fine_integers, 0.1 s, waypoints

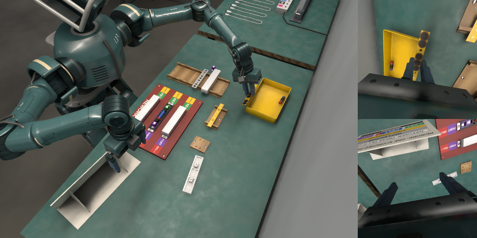R 459 -269 995, 0 0 -100, 0 100 0, 110. L 619 323 839, 37 2 -93, -93 -4 -37, 17. Base. Camera 810 -506 1682, -35 50 -79, 83 56 -1
45942,-26874,99471,-4,31411,4,11000,61909,32266,83900,-20520,19687,-3783,1711,0,0,0

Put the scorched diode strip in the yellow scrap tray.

45905,-26822,99431,-5,31417,2,11000,66721,37202,82953,-20444,19595,-3860,1254,-12,-16,-4
